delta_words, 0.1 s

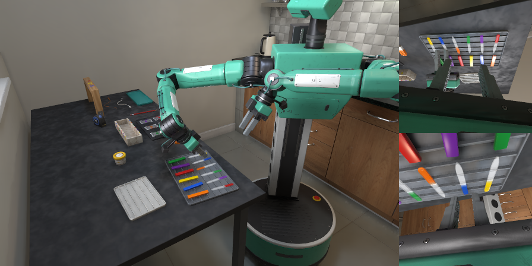R -5 589 907, 54 79 27, -45 0 90, 22. L 158 448 851, -50 87 -6, 12 0 -99, 46. Camera 638, -1 48 88, 100 3 0

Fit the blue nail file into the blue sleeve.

R right 12 down 19 away 5 tipaway 0 L right 0
